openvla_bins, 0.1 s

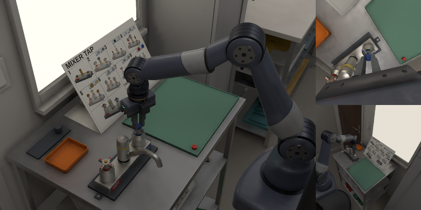R -66 65 1347, -2 75 66, 78 -40 48, 18. Base. Camera 1917, 1 -76 -65

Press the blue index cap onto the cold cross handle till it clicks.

128 129 129 128 128 128 0 128 128 128
